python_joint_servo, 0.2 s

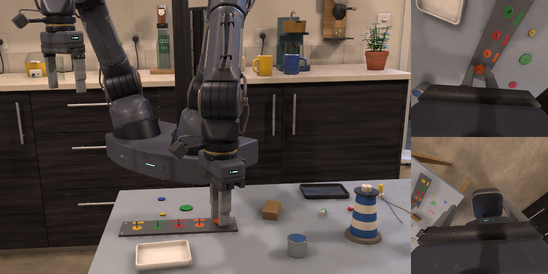R joints -46 42 -2 64 -13 89 46, 437 89 253, 0 0 -100, 0 -100 0, 110. L joints 28 24 -16 98 -11 46 -60, 373 494 23, 2 -1 -100, -42 -91 0, 24. Torso joints 402. Camera 943 979 374, -72 -65 -25, -67 74 -2
right.servo_j([-0.795, 0.730, -0.034, 1.114, -0.227, 1.547, 0.801])
right.gripper.move(0.110)
left.servo_j([0.485, 0.414, -0.273, 1.706, -0.189, 0.801, -1.046])
left.gripper.move(0.024)
torso.move(0.402)

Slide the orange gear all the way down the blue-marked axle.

left.servo_j([0.465, 0.432, -0.285, 1.697, -0.215, 0.810, -1.014])
left.gripper.move(0.000)
